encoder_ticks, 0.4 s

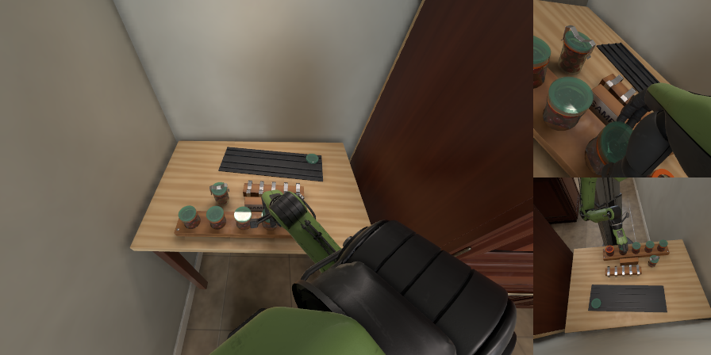R joints -12 18 136 -91 31, 382 -244 96, -1 0 -100, 93 -37 -1, 58, tips 16 10 125, 24 83 125, 7 84 126, -10 43 56. Torso joints 808. Base. Camera 113 -44 698, 52 -36 -77, -57 -82 0
1908,2256,3592,1018,2399,58,16,10,125,24,83,125,7,84,126,-10,43,56,808,0,0,2048

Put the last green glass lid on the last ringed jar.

1917,2259,3605,997,2403,70,15,4,125,24,89,125,7,90,126,-10,41,63,808,0,0,2048
